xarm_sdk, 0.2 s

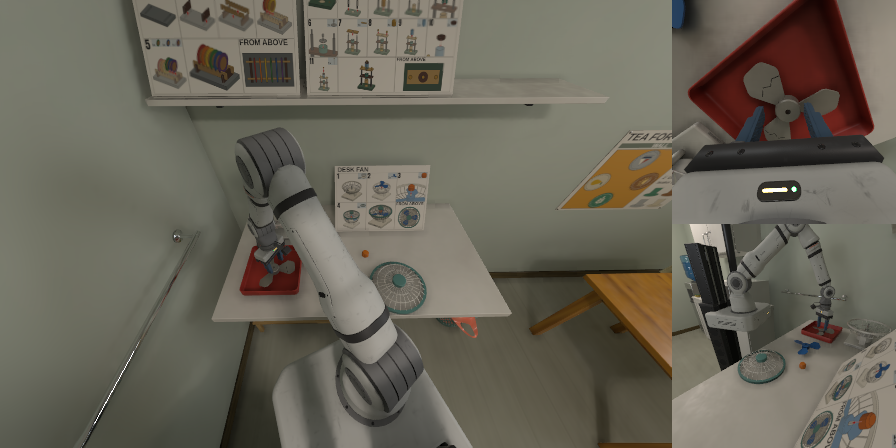R 551 131 51, 0 0 -100, -64 77 0, 56. Base. Head -24 46. Camera -2 118 789, 64 -28 -72, -41 -91 0
arm.set_servo_cartesian([551.1, 131.1, 51.3, -179.7, 0.0, -140.2])
arm.set_gripper_position(435)
base.move(0.0, 0.0, 0.0)
head.move(-24.0, 45.8)

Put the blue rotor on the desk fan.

arm.set_servo_cartesian([534.4, 88.3, 70.0, -179.7, 0.0, -138.7])
head.move(-23.9, 45.8)
